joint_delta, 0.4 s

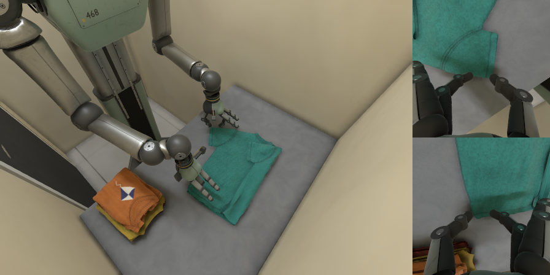R joints 9 -1 -12 87 -44 -87 50, 510 -94 57, 13 4 -99, 99 11 13, 31, tips 0 -25 145, 23 100 132, 0 23 146, -23 103 129. L joints -17 2 -8 114 -7 -88 53, 389 174 60, 14 -4 -99, -78 -62 -9, 30, tips 0 25 144, 23 -101 130, 0 -23 146, -23 -103 129. Torso joints 907. Base. Camera 757 -273 785, -39 41 -82, 74 67 -2

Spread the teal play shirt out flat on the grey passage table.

R514512479459516518503499t500500500i500503497m500500500r500500500 L503510490468507527508501t500500500i500498499m500500500r500500500 B500500500
